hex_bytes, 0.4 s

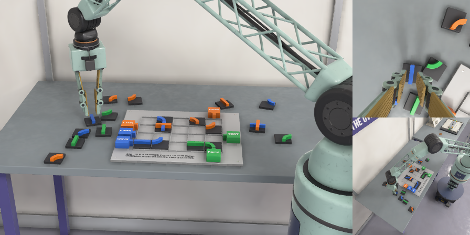R -311 864 1785, 0 100 0, 96 0 29, 28. Base. Camera 926, 0 45 89, 100 0 0

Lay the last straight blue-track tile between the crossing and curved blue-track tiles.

80180492E7F77F57E3D74800800800
